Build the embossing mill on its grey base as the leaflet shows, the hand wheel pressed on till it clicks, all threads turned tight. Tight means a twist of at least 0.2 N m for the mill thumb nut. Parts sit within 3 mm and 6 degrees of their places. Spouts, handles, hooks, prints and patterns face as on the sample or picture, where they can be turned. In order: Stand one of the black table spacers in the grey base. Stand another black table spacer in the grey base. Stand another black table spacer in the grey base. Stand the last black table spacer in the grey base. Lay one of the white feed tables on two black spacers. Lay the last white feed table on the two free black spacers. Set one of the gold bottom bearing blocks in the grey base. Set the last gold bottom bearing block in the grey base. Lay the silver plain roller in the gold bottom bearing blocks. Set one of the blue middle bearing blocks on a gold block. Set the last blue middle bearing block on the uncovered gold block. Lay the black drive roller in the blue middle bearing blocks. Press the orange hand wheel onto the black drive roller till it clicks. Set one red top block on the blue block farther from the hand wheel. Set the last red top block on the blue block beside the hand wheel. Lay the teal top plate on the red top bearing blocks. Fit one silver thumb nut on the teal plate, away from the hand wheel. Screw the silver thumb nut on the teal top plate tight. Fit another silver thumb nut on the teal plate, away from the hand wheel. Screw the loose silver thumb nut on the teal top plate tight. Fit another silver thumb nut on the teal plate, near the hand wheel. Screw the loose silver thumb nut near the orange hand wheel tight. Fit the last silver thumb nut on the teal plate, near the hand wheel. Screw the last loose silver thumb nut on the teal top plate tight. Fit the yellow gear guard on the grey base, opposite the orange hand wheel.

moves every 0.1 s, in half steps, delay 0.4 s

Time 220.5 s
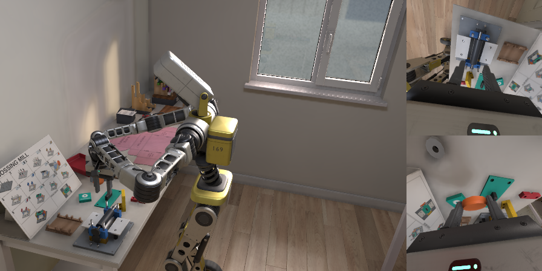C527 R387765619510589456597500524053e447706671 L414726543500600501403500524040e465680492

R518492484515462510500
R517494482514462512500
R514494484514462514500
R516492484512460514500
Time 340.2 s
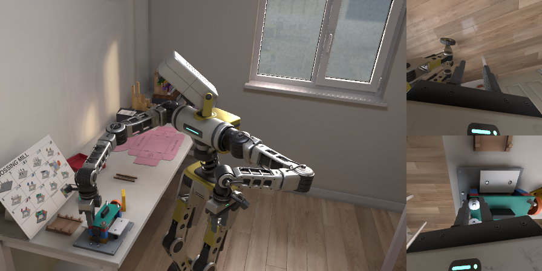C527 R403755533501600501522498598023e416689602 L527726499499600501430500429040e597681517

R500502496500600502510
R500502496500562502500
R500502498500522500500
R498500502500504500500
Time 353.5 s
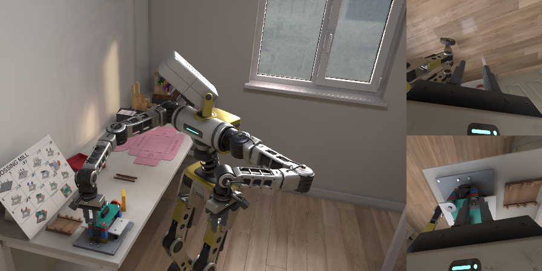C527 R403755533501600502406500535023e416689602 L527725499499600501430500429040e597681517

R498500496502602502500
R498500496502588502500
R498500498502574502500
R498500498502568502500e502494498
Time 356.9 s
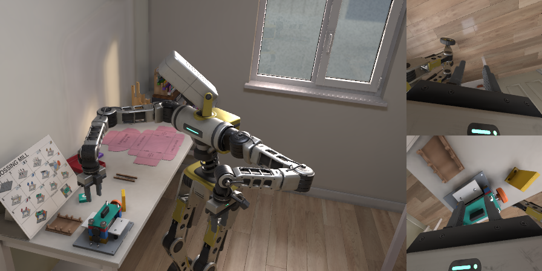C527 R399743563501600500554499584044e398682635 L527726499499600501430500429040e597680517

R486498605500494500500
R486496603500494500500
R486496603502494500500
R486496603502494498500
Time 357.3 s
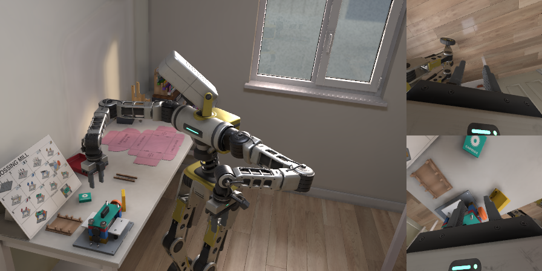C527 R396742583501600501552499586044e396681652 L527726499499600501430500429040e597680517

R486496605500494498500
R486496605500496500500
R486496603502496500500
R486496601502494500500
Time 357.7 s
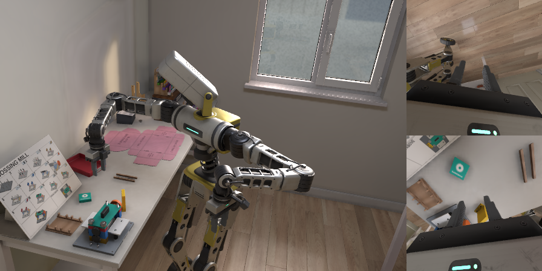C527 R393741609501600501547499588044e401680680 L527726499499600501430500429040e597680517

R487498589500494500500
R489498575500496500500
R493498554
R495498534
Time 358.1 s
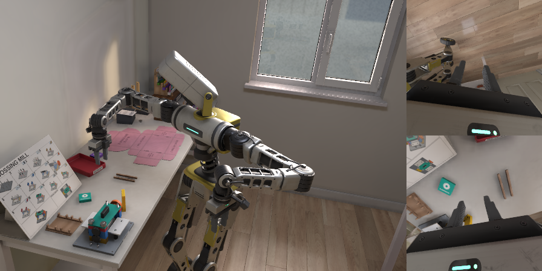C527 R390740633501600501543499590044e413680700 L527726499499600501430500429040e597680517

R496500516
hold
hold
hold
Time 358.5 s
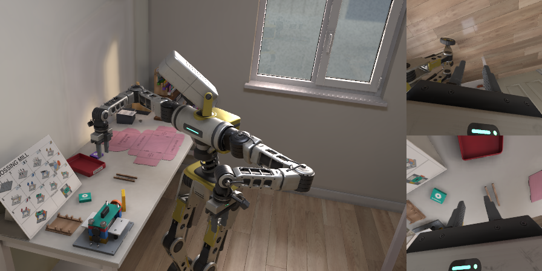C527 R388740645501600500542500591044e420680708 L527726499499600501430500429040e597680517

B500500503
B500500513
B500500527
R500500496500498500500 L502500500 B500500541
B500500552
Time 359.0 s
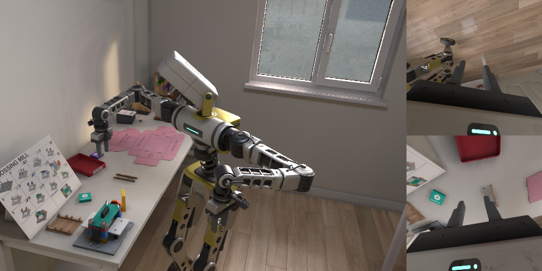C527 R387740645501600501541499591044e421680708 L527726499499600501430500428040e597680517

L502500500 B500500561
B500500568
B500500571
B500500571
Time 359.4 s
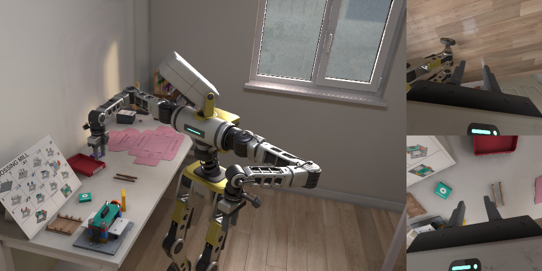C527 R386740629501600501530499595044e412680696 L542726501499600501439500421040e609680527

B500500569
B500500564
B500500555
B500500544
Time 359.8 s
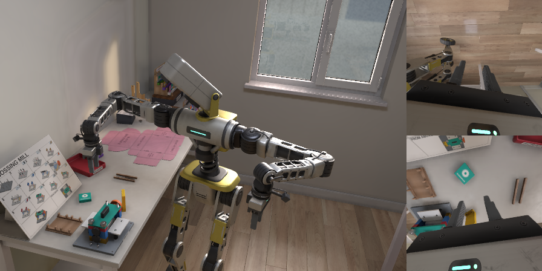C527 R387740601500600501509499600044e398680671 L568726508499600501457500410040e627680549

B500500532
B500500519
R499500502 L498500499 B499500506
B493500500
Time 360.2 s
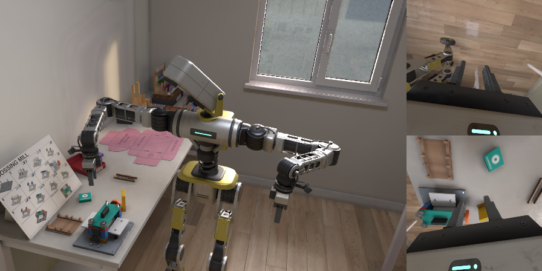C527 R393740578500600501491499600044e392680650 L587726519499600500474500404040e639680569

R500500503 B483500499
R502498504 B473500500
B465500500
B457500500
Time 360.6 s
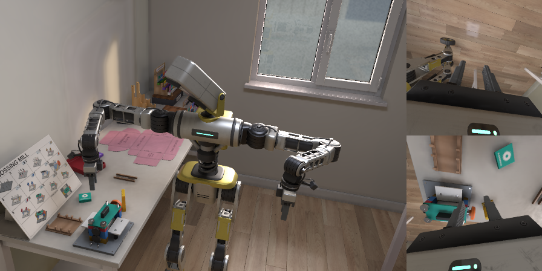C527 R395740575500600501488499599044e391680647 L590726522499600501477500403040e640680573

B449500500
B443500500
B439500500
B436500500
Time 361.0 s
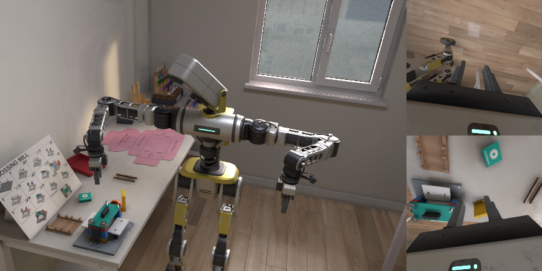C527 R397740587500600501488499599044e393680657 L593726534499600501477500403040e643680583

B434500500
L500500500 B433500499
B434500499
B437500500
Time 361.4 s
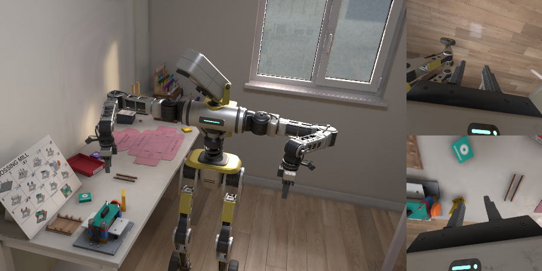C527 R403740613500600501488499599044e399680681 L599726559499600500477500403040e648680607

B440500500
B445500500
B451500500
B459500500
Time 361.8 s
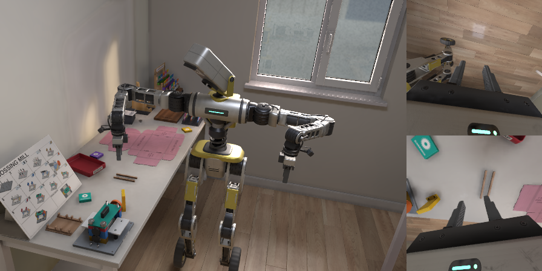C527 R411740645500600501488499599044e408680717 L606726591499600500477500403040e657680642

B467500500
B476500500
B485500500
B494500499
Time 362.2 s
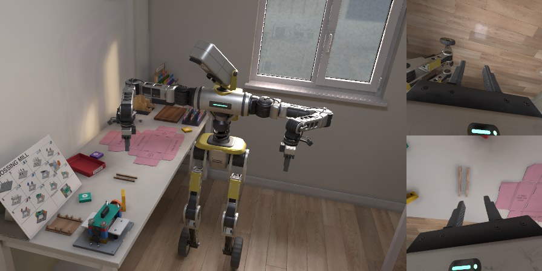C527 R416740667500600501488499599044e413680738 L611726613499600500477500403040e662680664

B499500492
B501500480
R499500502 B500500466
L497498500 B500500453
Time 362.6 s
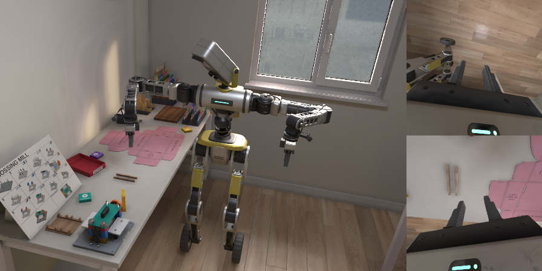C527 R418740674500600501488499599044e414680745 L613726620499600500477500403040e663680671

R499500502500502500500 B499500442
L498500499 B499500435
R499500502 B500500430
B500500429
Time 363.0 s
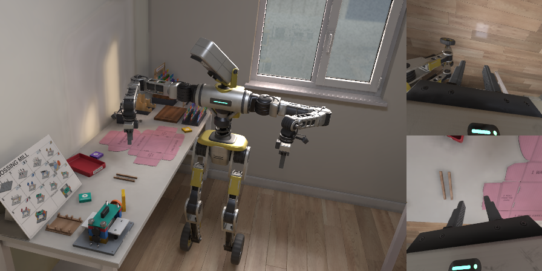C527 R414740686500600501498499600044e417680758 L603726613499600501467500405040e658680659

B500500431
L500500500 B500500436
B500500443
B500500453
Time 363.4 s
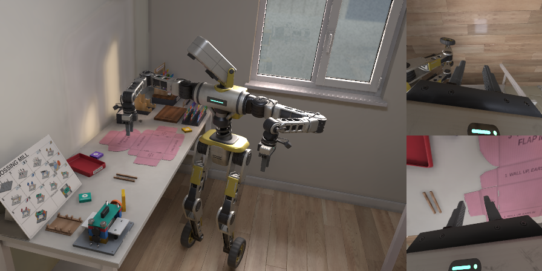C527 R409740715500600501520499598044e428680784 L578726603499600501448500414040e642680636

B500500466
R500500498 L502500500 B500500480
hold
R500500498 L502500500
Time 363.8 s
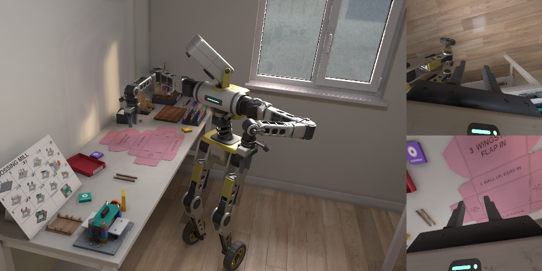C527 R410740738501600501537499593044e441680803 L556726598499600501434500425040e625680619

R500500498
hold
hold
R499504510
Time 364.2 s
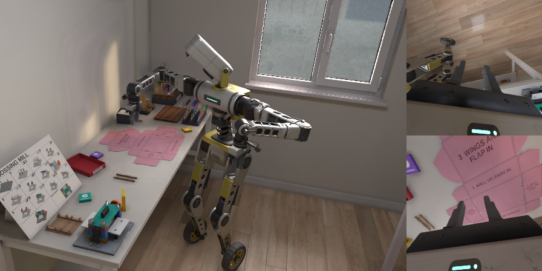C527 R411740743501600501540499592044e444680806 L552726598499600501431500427040e622680617

R500508522
R499514542500498500500
R497520560500496500500
R497524578500496500500
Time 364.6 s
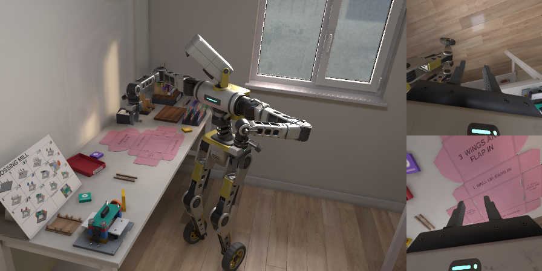C527 R411740743501600501540499592044e443680806 L553726598499600501431500427040e622680617

R496528590500496500500
R495532594500494500500
R497532594500494500500e557498531
R497530596500496500500
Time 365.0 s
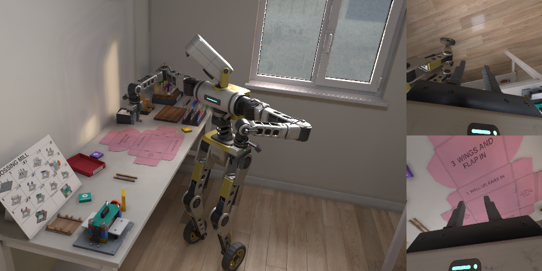C527 R410744756501600501538499592044e452679813 L553726598499600501431500427040e622680617

R495530594500496502500
R495532594500494500500
R495532594500494500500
R495530594500496500500e525508509
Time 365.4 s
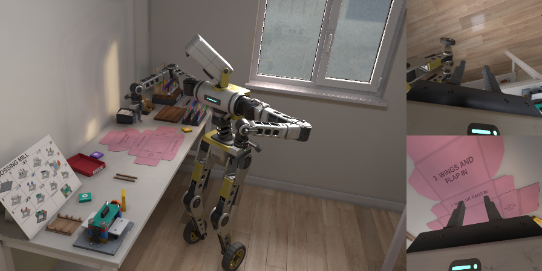C527 R409751777501600500534500594044e464678819 L553726598499600501431500427040e622680617

R497530594502496500500
R495532594502494502500
R495532594500494502500
R495530594500494500500
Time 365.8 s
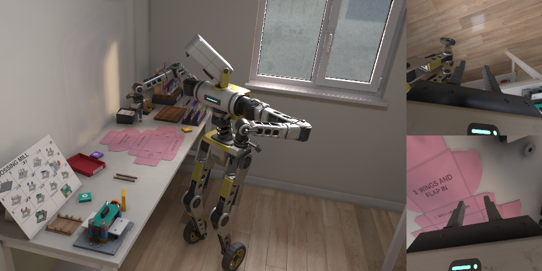C527 R408758798501600500531500595044e471678822 L553725598499600501431500427040e622680617

R496528592
R497526580500496500500
R497522566500496500500
R497514546
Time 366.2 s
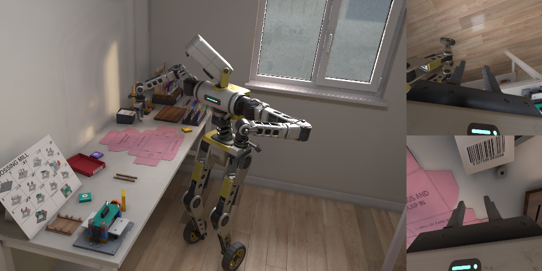C527 R408766819500600500527500596044e473680822 L553726598499600501431500427040e622680617

R499508528502498500500
R500504514
R500502504
hold
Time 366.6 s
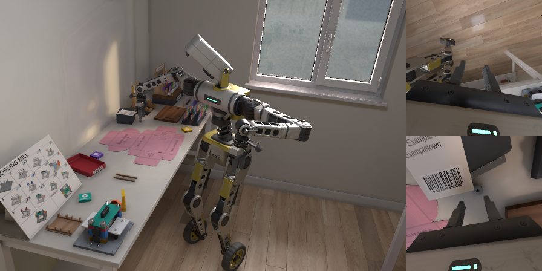C527 R407770834501600499525500597044e470684821 L553726598499600501431500427040e622680617

hold
hold
hold
hold
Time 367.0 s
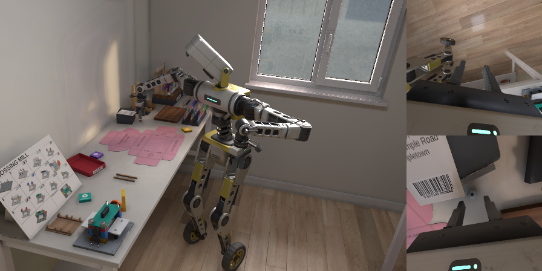C527 R407771836500600500524500597044e470684821 L553726598499600501431500427040e622680617

R498502500
R494508501
R490516501500500502500
R488520501
R490524499
R492526499
R496522502
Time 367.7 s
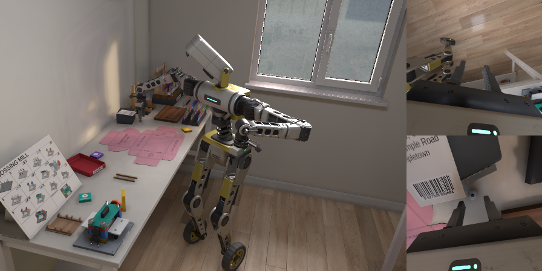C527 R406772836500600500524500597044e468685820 L553726598499600501431500427040e622680617

R498514500
R500506500
R500502500
hold
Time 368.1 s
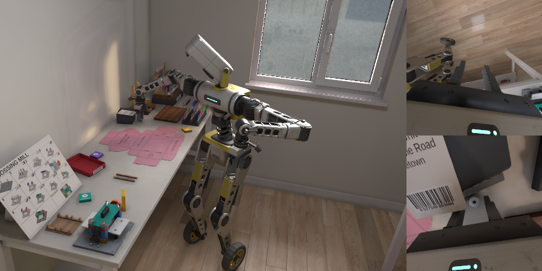C527 R404778836500600500524500597044e465688819 L553726598499600501431500427040e622680617

R500500500500500500470
hold
hold
hold
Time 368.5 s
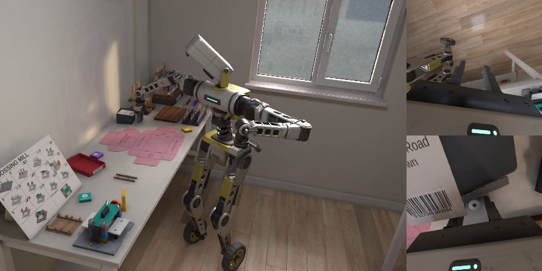C527 R404779836500600500524500597044e465689819 L553726598499600501431500427040e622680617

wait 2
R502490500
R502478498
R503466492500498500500e519488508
R502456482498496500500
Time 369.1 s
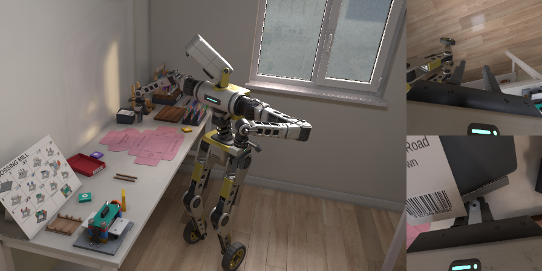C527 R404779836500600500524500597024e465689819 L553726598499600501431500427040e622680617

R500454462498492500500
R497458441500486500500
R493466421500482500500
R490476406500480500500
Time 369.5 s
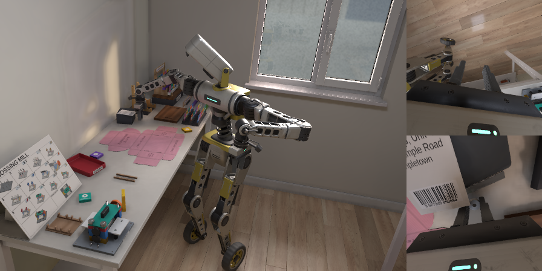C527 R404773834499600500523500597024e467687820 L553725598499600501431500427040e622680617

R489480400500478500500
R489480398500476498500
R491480398498476498500e475500491
R491482398498476500500e473506491
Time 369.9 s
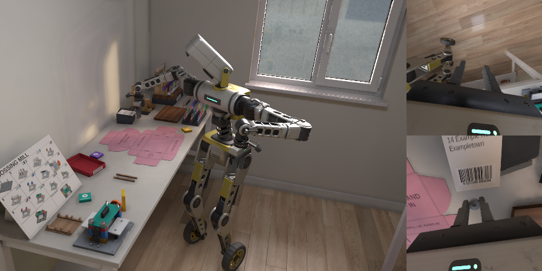C527 R403764817499600500510500600024e470680821 L553726598499600501431500427040e622680617

R489480400500478500500
R489480400500478500500
R491482398498476500500
R491482398498476500500
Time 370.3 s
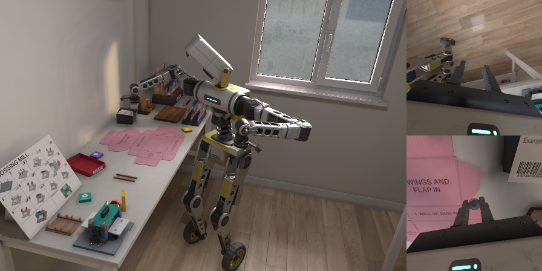C527 R401760795500600500491500600024e464680819 L553726598499600501431500427040e622680617

R489480398500478500500
R489480398500478500500
R489480400500476500500
R491480400500476500500
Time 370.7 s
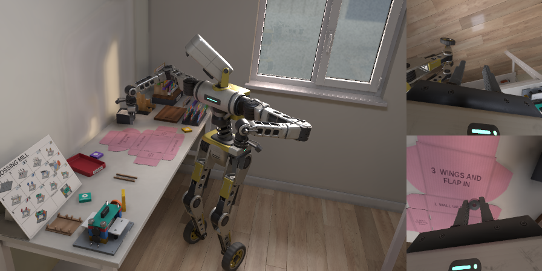C527 R399755772500600500474500597024e454679814 L553726598499600501431500427040e622680617

R489480398498478500500
R489480398498478500500
R489480400500478500500
R491480400500476500500
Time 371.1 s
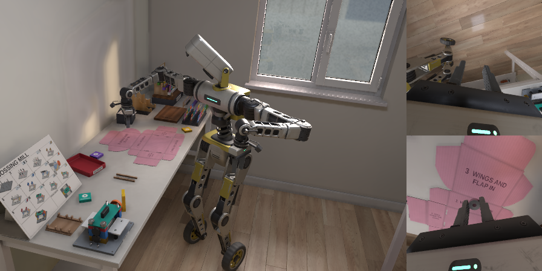C527 R397751750500600500457500590024e441680804 L553726598499600501431500427040e622680617

R491482400500476500500
R489482398500478500500e457494419
R489480398500478500500e461490415
R489480402498478502500e469492416
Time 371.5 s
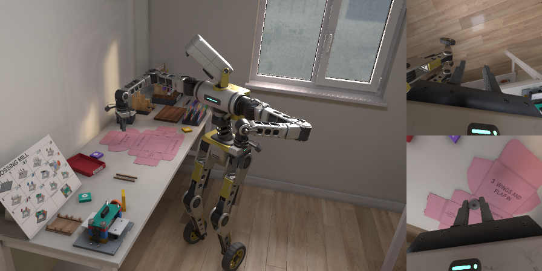C527 R394747727500600500442500581024e430681789 L553726598499600501431500427040e622680617

R492482413498480500500e481494423
R494484427500482500500
R496490449500488502500
R497494470500494502500
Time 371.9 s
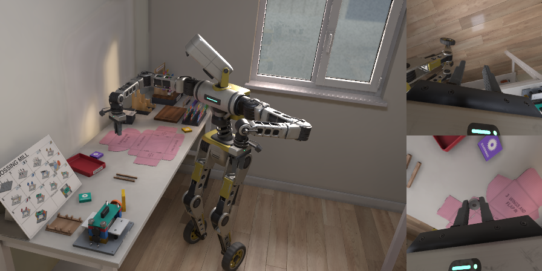C527 R392743705500600500429500570024e421680771 L553726598499600501431500427040e622680617

R498498486
hold
R500500500
hold
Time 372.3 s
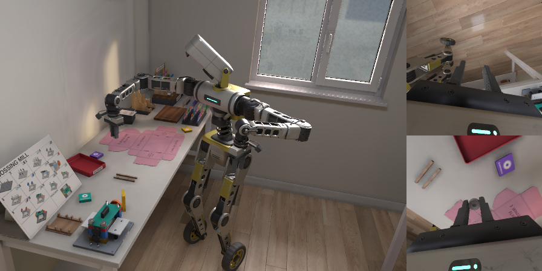C527 R391740693500600500422500563024e419679759 L553726598499600501431500427040e622680617

B500500501
B500500507
B500500519
R500500498500498498500 B500500534
L502500500 B500500546
R502500498 B500500556
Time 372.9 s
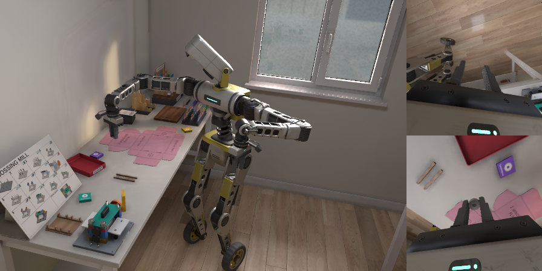C527 R391740692500600500422500563024e419679758 L553726598499600501431500427040e622680617

L502500500 B500500564
R501498498 B500500570
B500500572
L502500501 B500500572
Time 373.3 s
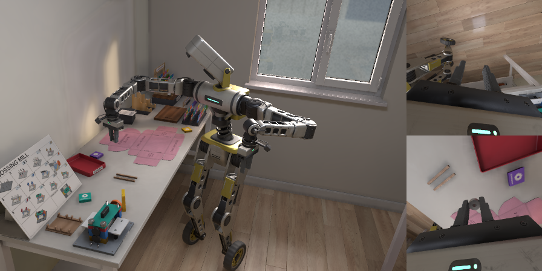C527 R394740678501600500416501554024e416679746 L564726599499600501438500421040e632680625

B500500569
L500500500 B500500563
B500500554
B500500543
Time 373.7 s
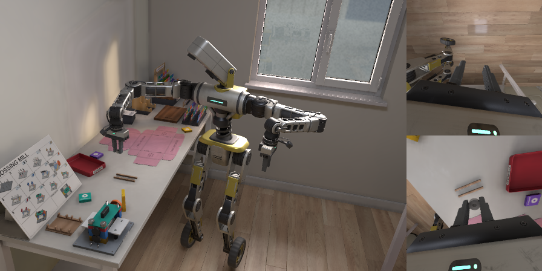C527 R409740644501600500406501533024e414679712 L593726608499600501459500409040e654680652

R499500502 B500500531
L498500499 B500500518
R498500503 B502500506
L498500499 B512500500
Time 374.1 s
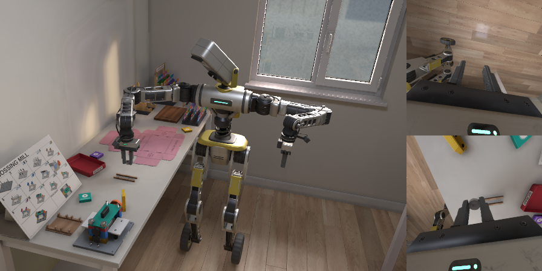C527 R426740620501600501401501515024e418679690 L613726620499600500476500403040e664680672

B526500499
B541500500
B551500500
B555500500
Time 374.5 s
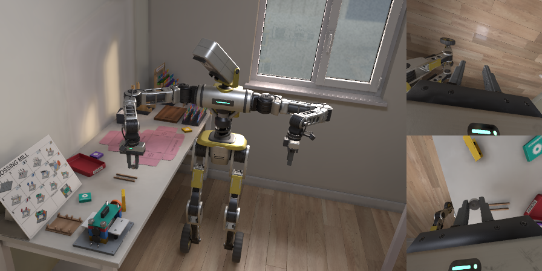C527 R431740615501600500401501510024e418679686 L617726623499600500481500402040e666680676

B555500500
B550500500
B541500500
B527500500
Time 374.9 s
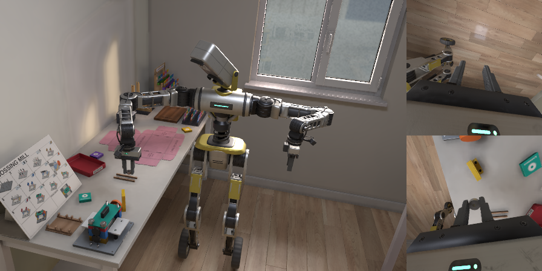C527 R426740597501600500401501511024e414679664 L613726603499600500481500402040e661680654

B512500499
B501500493
B498500483
R499500502 B499500477
